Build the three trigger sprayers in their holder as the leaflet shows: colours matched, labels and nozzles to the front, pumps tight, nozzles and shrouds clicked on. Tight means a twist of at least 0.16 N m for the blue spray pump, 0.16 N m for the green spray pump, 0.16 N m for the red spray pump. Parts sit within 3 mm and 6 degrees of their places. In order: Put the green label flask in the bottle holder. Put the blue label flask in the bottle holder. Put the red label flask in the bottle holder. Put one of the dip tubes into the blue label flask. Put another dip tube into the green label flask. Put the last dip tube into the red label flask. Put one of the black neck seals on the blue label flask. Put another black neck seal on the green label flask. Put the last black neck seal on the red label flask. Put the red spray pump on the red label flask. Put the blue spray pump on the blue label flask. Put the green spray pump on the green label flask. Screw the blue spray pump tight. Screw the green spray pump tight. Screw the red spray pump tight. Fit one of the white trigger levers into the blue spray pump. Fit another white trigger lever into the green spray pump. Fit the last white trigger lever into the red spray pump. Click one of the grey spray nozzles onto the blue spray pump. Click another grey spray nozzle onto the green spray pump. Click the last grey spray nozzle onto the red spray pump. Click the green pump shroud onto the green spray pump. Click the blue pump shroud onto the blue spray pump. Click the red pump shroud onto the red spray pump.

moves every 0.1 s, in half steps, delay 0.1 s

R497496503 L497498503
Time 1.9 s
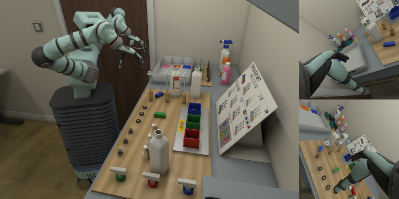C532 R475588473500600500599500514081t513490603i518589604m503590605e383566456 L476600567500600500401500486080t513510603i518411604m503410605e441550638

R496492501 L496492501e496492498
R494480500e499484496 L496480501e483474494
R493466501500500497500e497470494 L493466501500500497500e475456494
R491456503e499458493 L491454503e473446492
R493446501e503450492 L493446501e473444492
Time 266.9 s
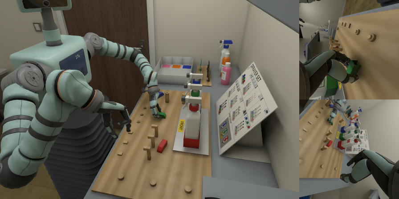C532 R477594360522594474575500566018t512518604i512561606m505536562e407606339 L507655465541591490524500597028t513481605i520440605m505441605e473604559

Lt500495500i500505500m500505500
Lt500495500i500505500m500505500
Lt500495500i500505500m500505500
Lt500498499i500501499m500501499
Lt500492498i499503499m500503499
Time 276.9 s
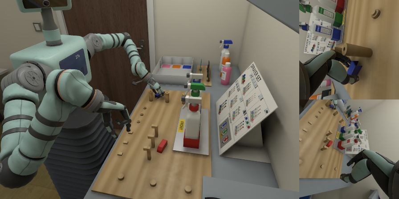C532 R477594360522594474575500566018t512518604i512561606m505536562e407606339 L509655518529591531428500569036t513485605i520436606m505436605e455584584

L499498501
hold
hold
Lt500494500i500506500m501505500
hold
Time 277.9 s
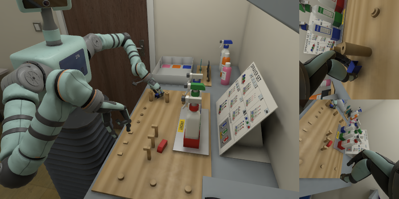C532 R477594360522594474575500566018t512518604i512561606m505536562e407606339 L509655518529591531428500570020t513478605i520446606m506445606e455584584

Lt500496499i500503499m500502499
Lt501490497i499505498m500503498
Lt502484495i499507497m499504497
L499494501i499508498m499506498
L497488500
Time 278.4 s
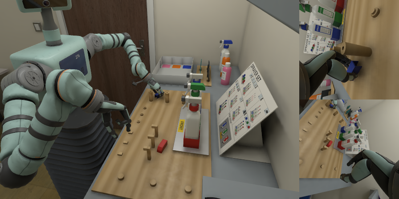C532 R477594360522594474575500566018t512518604i512561606m505536562e407606339 L509655518529591531428500570018t513476604i520446605m505446605e455584584

L502476496500502500500t501486496
L506458492500506500500i498509497
L513436482500510500500
L526418470500518500500
L534406460500524500500
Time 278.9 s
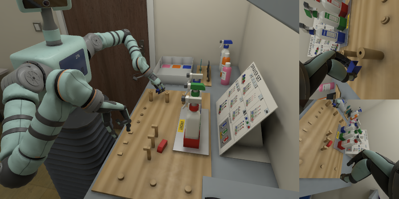C532 R477594360522594474575501566018t512518604i512561606m505536562e407606339 L511644515531591529433500574017t513476604i520447606m505446605e456579584

L539400454500526500500
L545400449499528501500e535460475
L547400445499530501500e537464473
L548404443500532500500
L551408440499534499500
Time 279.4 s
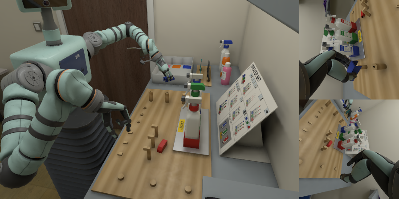C532 R477594360522594474575501566018t512518604i512561606m505536562e407606339 L525615499538591519458499591017t513476604i520447606m505446605e467566577

L554414438499534499500
L557420435500536500500
L561428428500540500500
L566438424499542499500
L566454424499542499500
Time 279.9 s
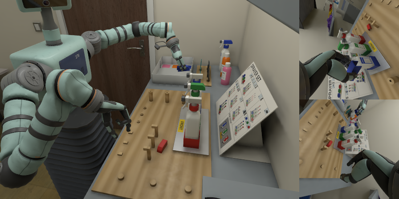C532 R477594360522594474575501566018t512518604i512561606m505536562e407606339 L541596481541591505489499599017t513476604i520447606m505446605e479564564

L563470429499540499500
L551484440499534499500
L534496460499526499500
L517500481500514497500
L504500496
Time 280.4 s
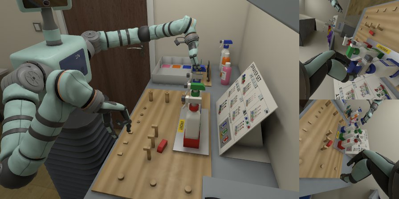C532 R477594360522594474575500566018t512518604i512561606m505536562e406606339 L555591464540591491521500598017t513476604i520447606m505446605e492567539

hold
hold
L499498501
hold
hold
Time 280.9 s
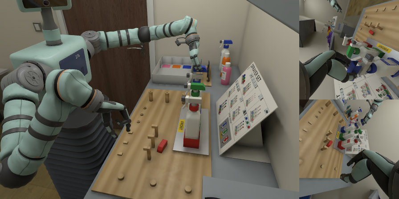C532 R477594360522594474575500566018t512518604i512561606m505536562e406606339 L555591464541591491521500598017t513476604i520447606m505446605e492567537

hold
hold
hold
hold
L497500503
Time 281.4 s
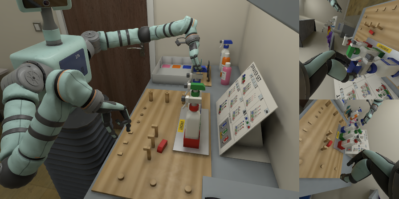C532 R477594360522594474575500566018t512518604i512561606m505536562e406606339 L555591464541591491521500598017t513476604i520447606m505446605e492567537

L497502503499500499500
L499506501496500498500
L497510500496498498500
L496512501
L497514503
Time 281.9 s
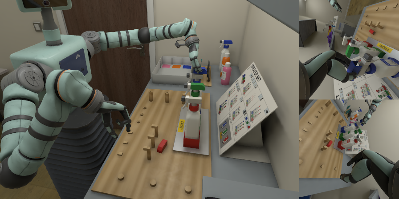C532 R477594360522594474575500566018t512518604i512561606m505536562e406606339 L555593464542590490521502598017t513476604i520447606m505446605e492569538

L497514503
L496514501
L494514503
L494512503
L496512501
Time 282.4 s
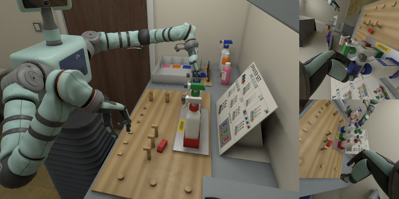C532 R477594360522594474575500566018t512518604i512561606m505536562e406606339 L555598464542590490520502598017t513476604i520447606m505446605e492571539

L499512501
L499508501
L499506501
hold
L500500503
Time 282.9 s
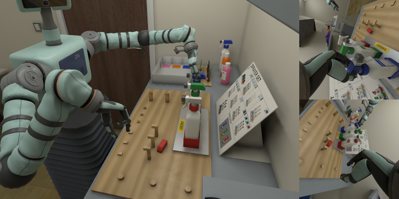C532 R477594360522594474575500566018t512518604i512561606m505536562e406606339 L554600464542590489520502598017t512476604i520447606m505446605e491573540

L500498503
hold
L499498501
hold
hold
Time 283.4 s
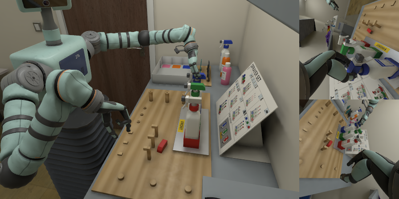C532 R477594360522594474575500566018t512518604i512561606m505536562e406606339 L554600464542590490520502598017t512476604i520447606m505446605e491573540

Rt500499501i500501500
Rt500493501i501508501m499501510
Rt500483501i503517501m498509527 Lm500507497
Rt500476499i506523499m498534539
Rt500478498i505518498m500550532
